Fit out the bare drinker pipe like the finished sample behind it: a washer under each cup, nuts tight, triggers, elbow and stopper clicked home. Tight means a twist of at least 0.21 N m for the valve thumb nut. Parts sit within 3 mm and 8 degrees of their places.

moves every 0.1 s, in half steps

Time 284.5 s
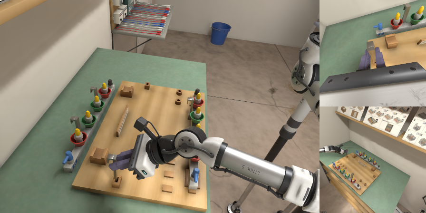C540 R477633347419558512513499599015e607591304

R500506500
R502508502
hold
R502502500
R500506500
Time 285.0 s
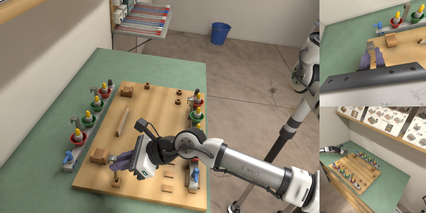C540 R477634348419558512513499599015e607592304

R500512500
R500514500
R500514500
hold
hold
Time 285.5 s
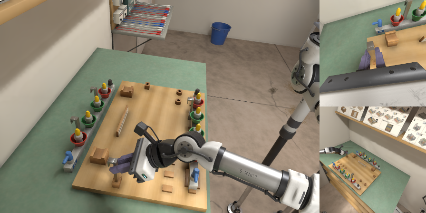C540 R477637348419558512513499599015e607595305

hold
R500508500
R500514500
R500518500
R502516500
R502510500
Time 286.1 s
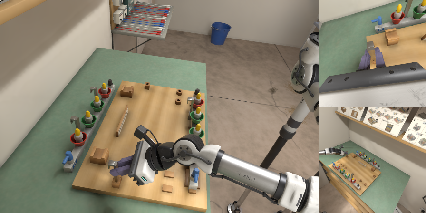C540 R477641348419558512513499599015e607597305

hold
R500500500500500498500
hold
hold
R500500500500500500516
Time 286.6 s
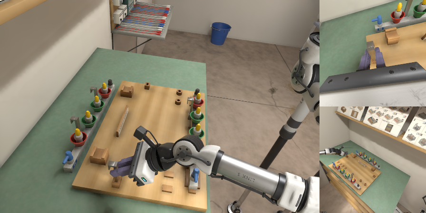C540 R477641348420558512513499599015e607597305

hold
hold
hold
hold
hold
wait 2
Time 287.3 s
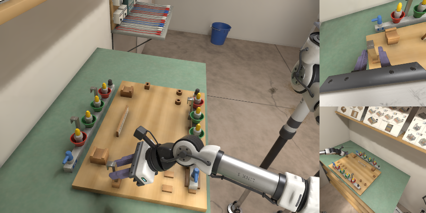C540 R477641348420558512514499599031e607597305

R500480500499500496500
R500464500498500488500e479432493
R498466500496500469500
R496476498494500451500
R496480499492500436500
